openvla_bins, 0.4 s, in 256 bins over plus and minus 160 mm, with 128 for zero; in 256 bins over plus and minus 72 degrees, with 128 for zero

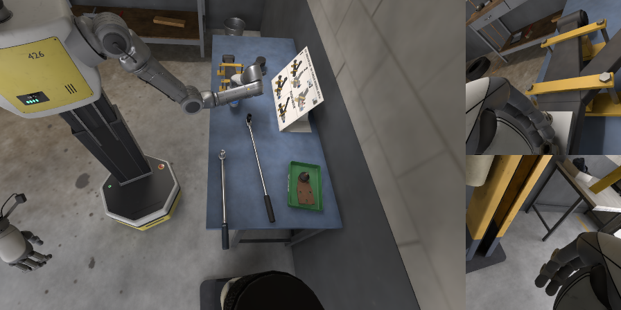R -632 316 730, -7 50 87, 60 71 -36, 43, tips 14 21 134, 25 81 135, 7 80 136, -11 81 131. L 30 -374 1288, -6 50 86, 65 68 -35, 24, tips 15 -31 134, 26 -71 136, 7 -71 136, -11 -43 71. Base. Camera 1025, 7 -50 -87

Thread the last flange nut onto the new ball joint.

127 128 128 128 128 128 106 128 128 128 128 128 128 128 128 128 128 128 128 128 128 128 128 129 129 35 129 124 128 128 133 128 128 132 128 128 128 128 128 128 128
